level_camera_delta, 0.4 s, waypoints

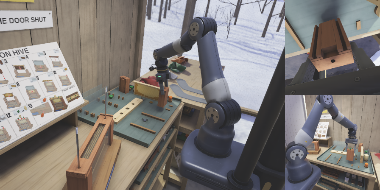R 184 489 1114, 23 97 -11, 43 0 90, 66. Base. Camera 639, 4 43 90, 100 -9 0

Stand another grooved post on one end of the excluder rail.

R442445382500525500490 B500500500
